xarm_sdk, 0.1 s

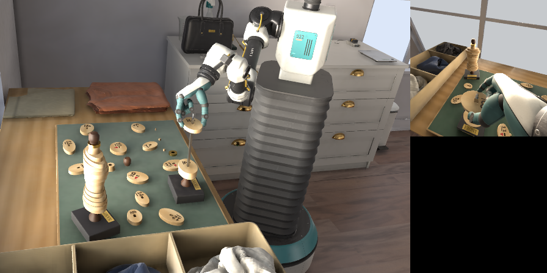R 672 -293 262, 43 25 -87, 50 -87 0, 33, tips 16 13 124, 16 77 125, 7 45 63, -10 42 56, -22 42 51. Base. Camera 1768 -70 822, -87 -14 -47, -22 97 11
arm.set_servo_cartesian([671.9, -292.7, 261.7, -179.8, -30.1, 29.9])
arm.set_gripper_position(295)
arm.move_thumb(15.8, 12.5, 124.4)
arm.move_index(15.7, 77.0, 125.3)
arm.move_middle(6.5, 44.6, 63.0)
arm.move_ring(-10.4, 42.2, 56.0)
arm.move_little(-22.0, 42.0, 50.7)
base.move(0.0, 0.0, 0.0)

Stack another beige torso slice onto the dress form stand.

arm.set_servo_cartesian([671.7, -292.3, 216.0, -179.7, -30.1, 30.0])
arm.set_gripper_position(160)
arm.move_thumb(17.7, 39.1, 119.5)
arm.move_index(18.4, 49.9, 118.4)
arm.move_middle(6.6, 44.6, 63.0)
arm.move_ring(-10.6, 42.4, 55.8)
arm.move_little(-21.6, 42.0, 50.6)
base.move(0.1, 0.0, 0.0)
